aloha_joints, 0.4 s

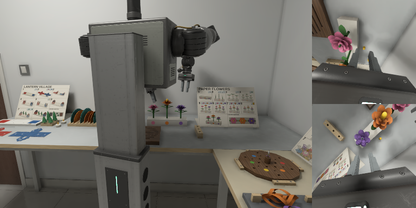R joints 102 10 -120 72 -70 31 -14, 574 -142 250, -20 5 -98, 25 97 0, 28. L joints 95 18 -122 94 -42 4 -96, 538 82 166, 4 -30 -95, 99 13 0, 28. Torso joints 854. Base. Camera -741 -369 474, 92 32 -24, 32 -95 -1
[1.655, 0.309, -2.122, 1.647, -0.739, 0.074, -1.672, 0.25, 1.777, 0.174, -2.091, 1.249, -1.222, 0.544, -0.246, 0.25, 0.854, 0.000, 0.000, 0.000]

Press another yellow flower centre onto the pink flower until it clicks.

[1.623, 0.103, -2.194, 1.318, -0.726, 0.309, -1.995, 0.25, 1.782, 0.178, -2.112, 1.214, -1.226, 0.563, -0.287, 0.25, 0.854, 0.000, 0.000, 0.000]
